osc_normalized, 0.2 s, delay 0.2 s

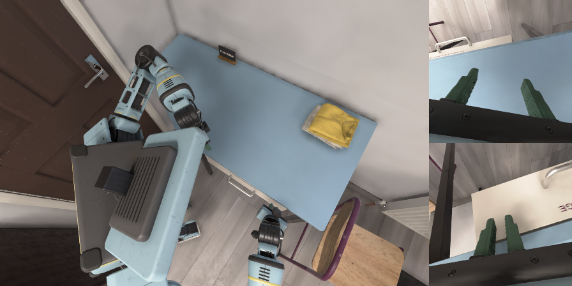R 564 -195 779, 42 37 -83, -53 84 11, 16. L 392 152 958, 12 -5 -99, -11 99 -6, 70. Base. Camera 384 -210 1746, 5 39 -92, 93 -36 -10

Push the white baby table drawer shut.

[-0.080, -0.052, 0.056, -0.013, 0.019, -0.007, 0.25, 0.002, 0.007, 0.027, 0.013, 0.001, -0.024, -0.46, 0.000, 0.000, 0.000]
